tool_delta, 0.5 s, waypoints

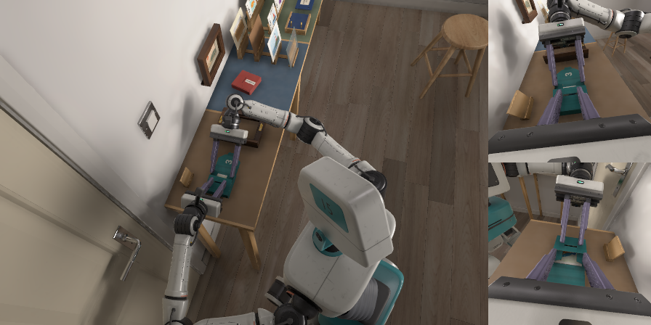R -189 1113 564, -24 59 -77, -96 0 29, 67. L -205 1107 515, 24 57 78, 96 0 -29, 38. Base. Camera 1151, -9 88 47, 100 10 0

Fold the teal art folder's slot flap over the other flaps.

R494501484500500500537 L496500503500500500500 B500500500
